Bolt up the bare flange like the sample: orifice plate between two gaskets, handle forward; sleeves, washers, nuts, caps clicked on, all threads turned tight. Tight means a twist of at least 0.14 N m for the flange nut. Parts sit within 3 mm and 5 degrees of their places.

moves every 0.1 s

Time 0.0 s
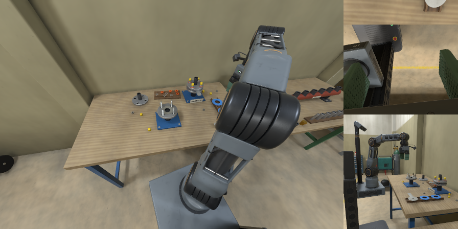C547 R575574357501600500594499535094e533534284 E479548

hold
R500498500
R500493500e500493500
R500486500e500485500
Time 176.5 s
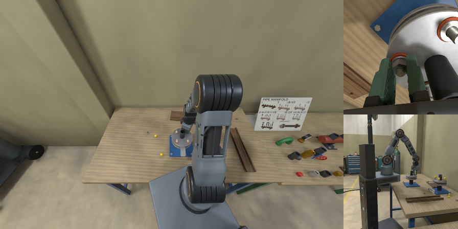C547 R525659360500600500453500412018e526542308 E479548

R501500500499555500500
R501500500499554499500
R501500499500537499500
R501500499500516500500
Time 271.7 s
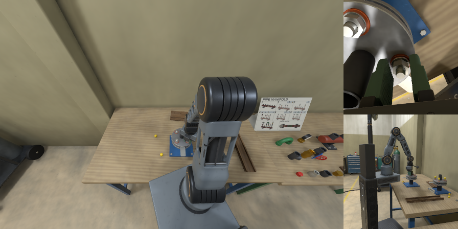C547 R525659342500600500591500460025e526537298 E479548

R500500500501445500500
R500500500500445500500
R500500500500445500500
R500500500500445500500
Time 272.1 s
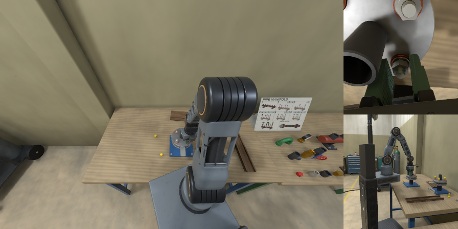C547 R525659342500600500593500538025e526537297 E479548

R500499500500445500500
R500500500500445500500
R500500500500444500500
R500500500500444500500
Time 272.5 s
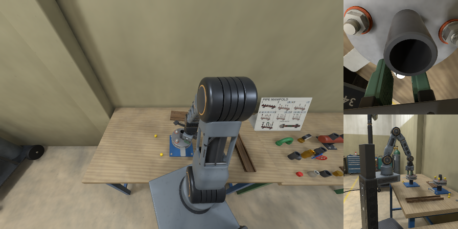C547 R525659342500600500536500593025e526537298 E479548

R500500500501445500500
R500500500501445500500
R500500500500445500500
R500500500500447500500
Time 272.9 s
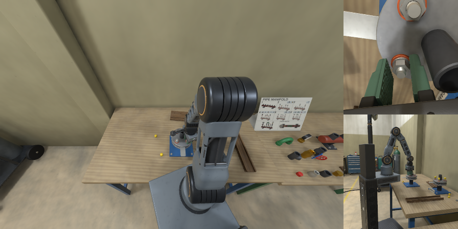C547 R525659342500600500458500591025e526537298 E479548

R500500500500463500500
hold
R500500500500497500500
hold
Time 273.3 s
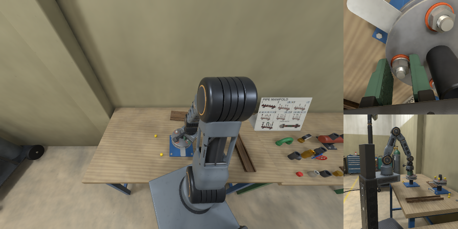C547 R525659342500600500431500572025e526537297 E479548

hold
R501500500500500500475
hold
hold
hold
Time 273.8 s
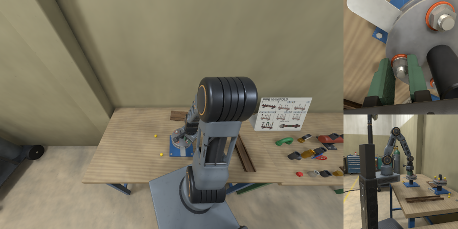C547 R525659342500600500431500572020e526537298 E479548

hold
hold
R500500500500502500500
R500500500500518500500
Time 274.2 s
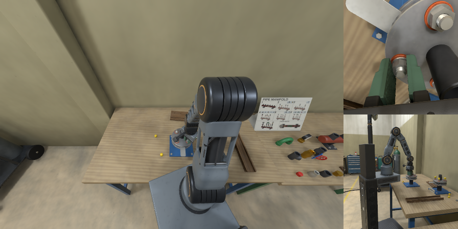C547 R525659342500600500433500575018e526537298 E479548

R500500500500539500500
R500500500500551500500
R500500500500554500500
R500500500500554500500
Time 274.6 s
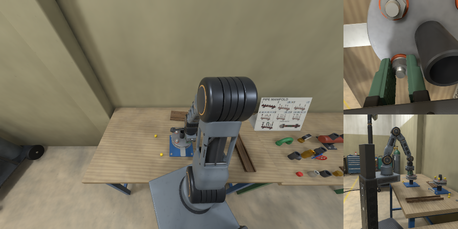C547 R525659342500600501500499600018e526537298 E479548

R500500500499554500500
R500500500499554500500
R500500500500554500500
R500500500500554500500
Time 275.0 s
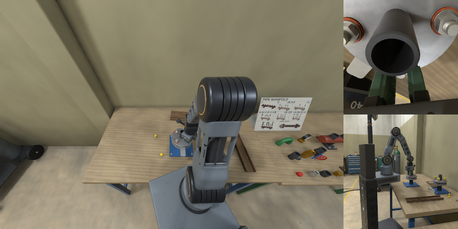C547 R525659342500600500571500571018e526537298 E479548

R500500500500554500500
R500500501500554500500
R500500501500555500500
R500500501500555500500
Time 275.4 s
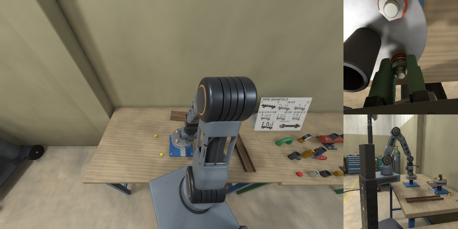C547 R525659342500600500600500499018e526537298 E479548

R500500501500554500500
R500500501500554500500
R501500501500554500500
R501500501500554500500
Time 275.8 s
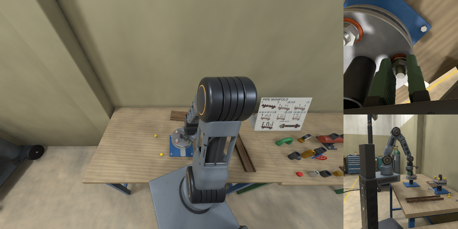C547 R525659342500600500569500428018e526537298 E479548

R501500500500554500500
R501500500500544500500
R501500500500532500500
R501500500500526500500
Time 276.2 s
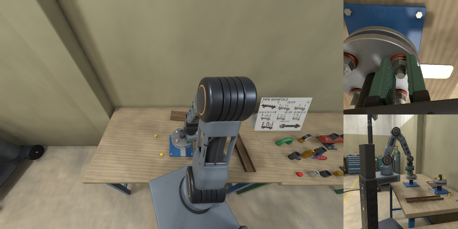C547 R525659342500600500518500402018e526537298 E479548

R501500500500524500500
R501500500500524500500
R501500500500524500500
R501500500500523500500
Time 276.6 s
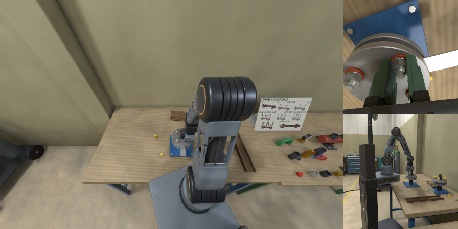C547 R525659342500600500483500402018e526537298 E479548

R501500500500523500500
R501500500500524500500
R501500500500524500500
R501500500500523500500
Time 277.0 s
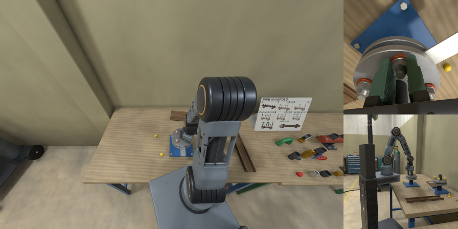C547 R525659342500600500451500413018e526537298 E479548

R501500500500524500500
R501500500500524500500
R500500500500498500500
hold
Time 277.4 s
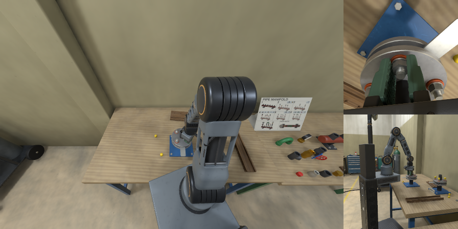C547 R525659342500600501440500420019e526537298 E479548

hold
hold
hold
R500500500500506500500
R500500500500513500500
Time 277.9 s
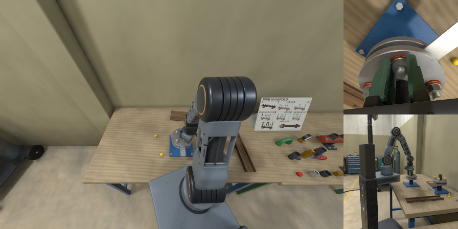C547 R525659342500600500439500421018e526537298 E479548

R500500500500516500500
R500500500500515500500
R500500500500510500500
hold
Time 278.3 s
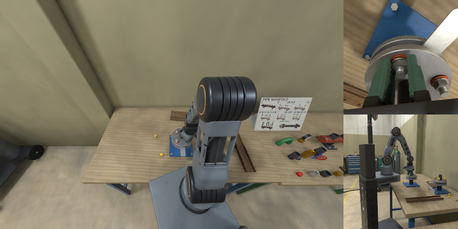C547 R525659342500600501426500433019e526537298 E479548

hold
R500500500500501500513
hold
hold
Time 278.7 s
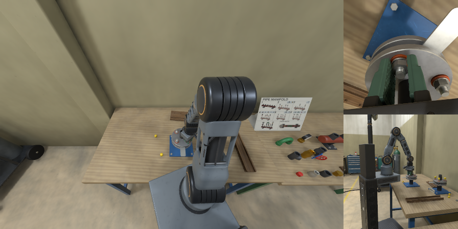C547 R525659342500600501425500434020e526537298 E479548

hold
hold
hold
R500498500
R500489500
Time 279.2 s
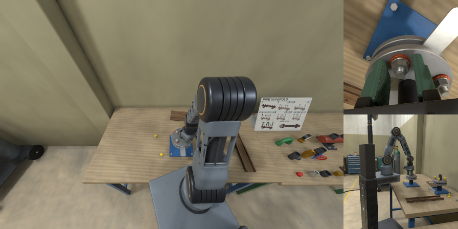C547 R525659342500600501425500434032e526537298 E479548

R500478500
R500467500
R500462500
R500465500
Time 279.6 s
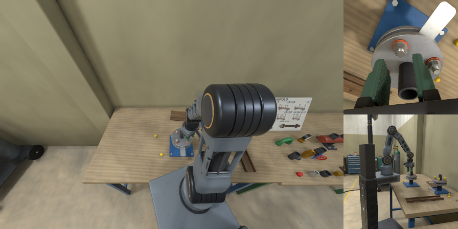C547 R525647342500600501425501434032e526534285 E479548

R500473500
R500485500
R500495500
hold
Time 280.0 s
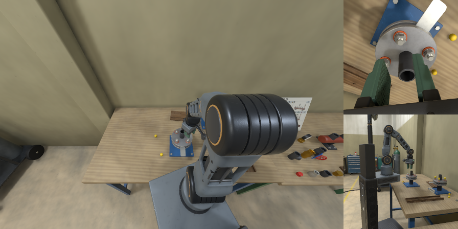C547 R525639342500600501425501434032e526534278 E479548

hold
hold
B494500500
B483500500
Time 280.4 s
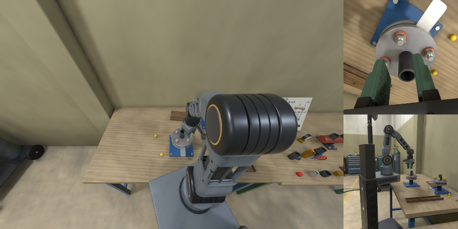C547 R525639342500600501425501434032e527534278 E479548

B471500499
R501499498 B460500497
B451500497
B443500497
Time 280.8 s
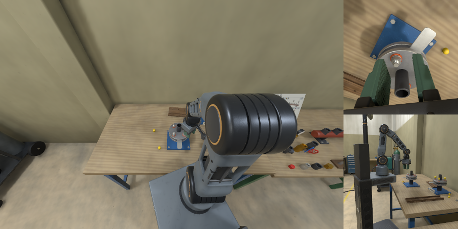C547 R525639342500600500425500434032e527534278 E479548

B437501497
B434501497
B433501498
B434500500
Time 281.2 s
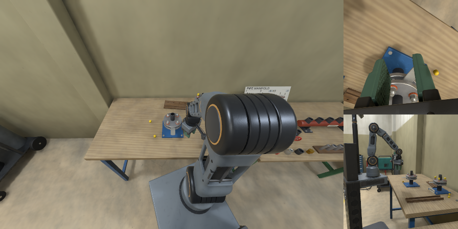C547 R525639342500600501425501434032e526534278 E479548

B438500500
B444500500
B452500499
B461500499
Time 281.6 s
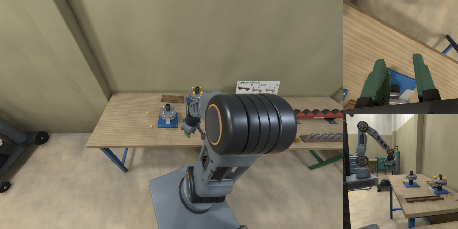C547 R525639342500600501425501434032e527534276 E479548

B473500500
B485500500
B496500498
B505500491
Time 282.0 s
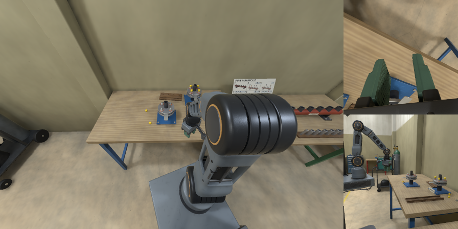C547 R525639342500600501425501434032e526534279 E479548

B513500481
R500500501 B520500469
B527499458
B533499448
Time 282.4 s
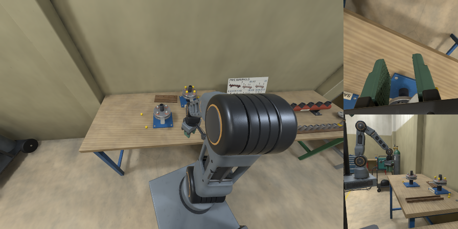C547 R525639342500600501425501434032e526534279 E479548

R501500501 B538498440
B542498434
B546497428
B549497424
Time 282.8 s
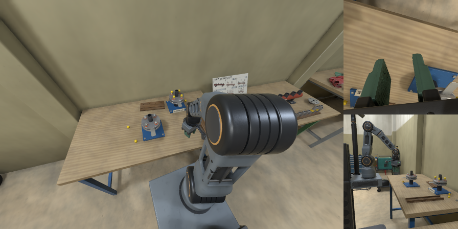C547 R525639342500600501425501434032e526534279 E479548

B551496420
B551496419
B551496419
B550496423
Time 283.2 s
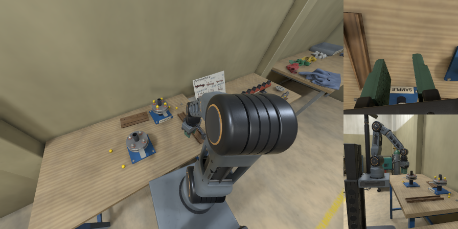C547 R525639342500600501425501434032e526534278 E479548

B548496426
B544497431
B540497438
B535498446
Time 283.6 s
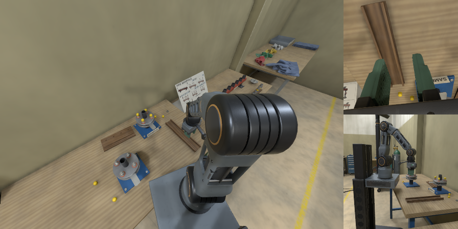C547 R525639342500600501425501434032e526534278 E479548

B530498455
B524499465
R500500499 B517499474
B509499485
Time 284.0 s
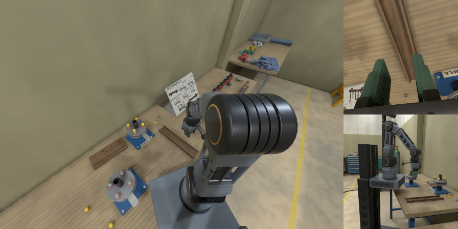C547 R525639342500600500425500434032e527534278 E479548

R499500499
hold
hold
hold
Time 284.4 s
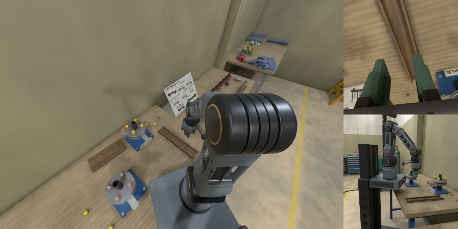C547 R525639342500600501425501434032e526534279 E479548

B500500500
E514506
E541516
E575530
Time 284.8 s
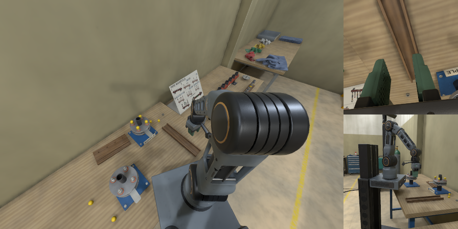C549 R534639340500600501419501441032e530533276 E484550

E605542
E621549
E620549
E601541
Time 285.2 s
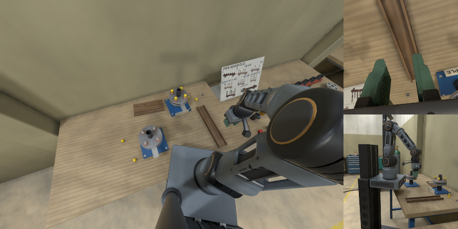C561 R581635314501600500401501486032e548529259 E512561

E567527
hold
hold
hold
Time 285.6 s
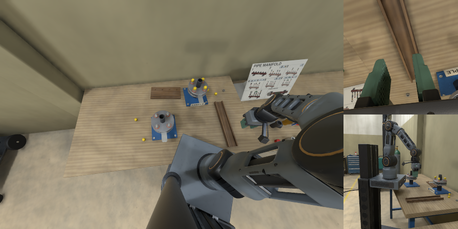C565 R593634300501600500400501503032e552528252 E522565

hold
hold
hold
R501505510500491500500
R502510521500480501500
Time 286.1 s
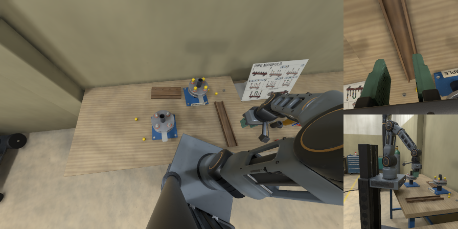C565 R594635302501600500400501494032e553528253 E522565

R503515532500470501500
R503518539500464500500
R504520543500460500500
R504520545500458500500
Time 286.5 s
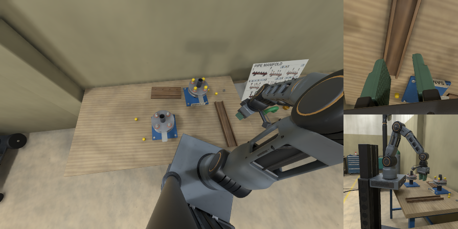C565 R595643319500600499417499444032e562532268 E522565

R504520545501458500500
R504520545501458500500
R504521545501458500500
R504521545501457500500
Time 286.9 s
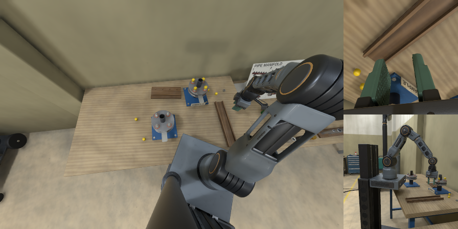C565 R597652338500600499465499406032e569540284 E522565

R504521545501457500500
R504520545501458500500
R505520545501458500500
R505520545501458500500
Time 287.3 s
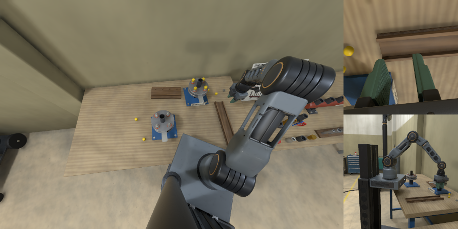C565 R599660357500600500526500403032e572552299 E522565

R504521545501458500500
R504521545501458500500
R504521545501457500500
R505520545501458500500
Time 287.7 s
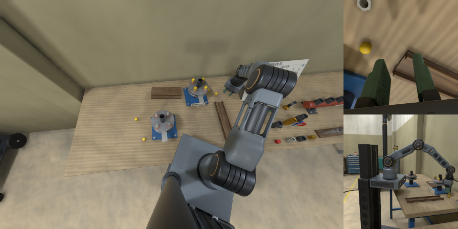C565 R601669376500600500577500437032e575568311 E522565

R504520543501460500500
R503519539501463500500
R503516528500471500500
R503512518500481500500
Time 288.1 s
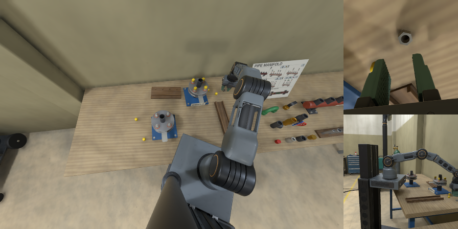C565 R602677390500600499598500480032e575588319 E522565

R502507510501489500500
R500504505501494500500
R500502501
hold
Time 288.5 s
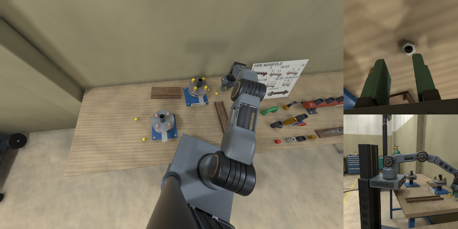C565 R602679392500600500599500487032e576593320 E522565

hold
hold
R505507503500501500500
R510515505
R509518504500501500500
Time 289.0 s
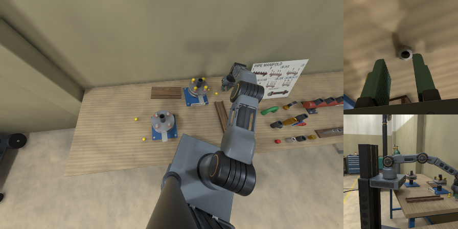C565 R604682393500600500599500486032e577598320 E522565

R505514502
R502510501
R501507500
hold
